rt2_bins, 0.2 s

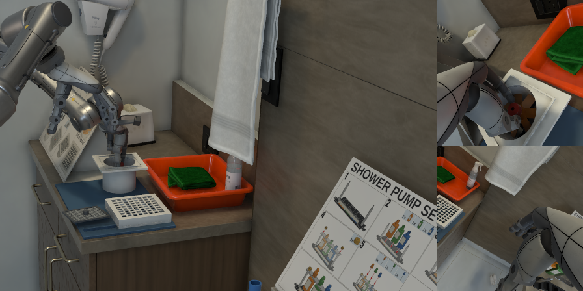R 553 -294 361, 0 0 -100, 100 0 0, 104, tips 9 -10 133, 25 112 135, 7 113 135, -11 113 131. L 754 195 86, 0 -1 -100, -41 -91 1, 13, tips 15 -30 134, 19 -71 135, 7 -47 74, -11 -43 66. Base. Camera 292 -1726 818, 35 88 -32, 93 -35 6

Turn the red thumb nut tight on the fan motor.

0 128 128 128 128 128 128 0 128 128 128 128 128 128 128 128 128 128 128 128 128 128 128 128 128 206 227 128 128 128 128 128 128 128 128 128 128 128 128 128 128 128
